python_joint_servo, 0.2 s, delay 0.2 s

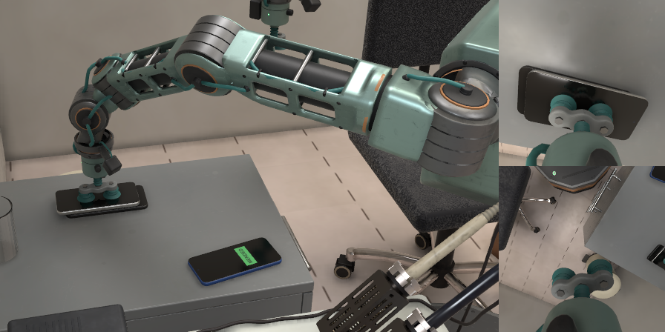R joints 140 4 43 102 40 -41 5, 505 -70 246, 0 0 -100, 0 100 0, 40. L joints 98 6 25 48 36 -44 -74, 695 241 15, 0 -1 -100, 70 71 0, 0. Torso joints 465. Camera -144 1192 887, 41 -74 -54, -87 -50 3
right.servo_j([2.445, 0.074, 0.753, 1.783, 0.691, -0.717, 0.094])
right.gripper.move(0.040)
left.servo_j([1.711, 0.097, 0.435, 0.840, 0.636, -0.776, -1.289])
left.gripper.move(0.000)
torso.move(0.465)

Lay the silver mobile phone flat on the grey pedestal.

left.servo_j([1.784, 0.106, 0.436, 0.896, 0.655, -0.793, -1.287])
